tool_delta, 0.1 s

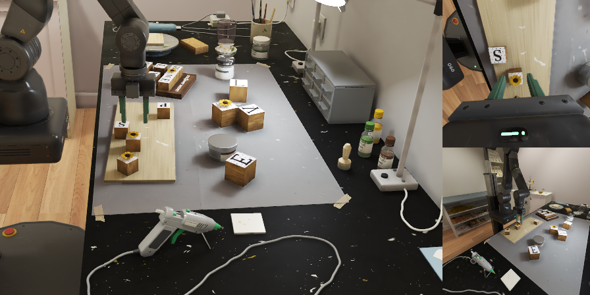R -197 673 1321, 0 100 1, 100 0 5, 46. Base. Camera 764, 2 49 87, 100 -5 0

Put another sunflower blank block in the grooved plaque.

R480497503500499499500 B500500500
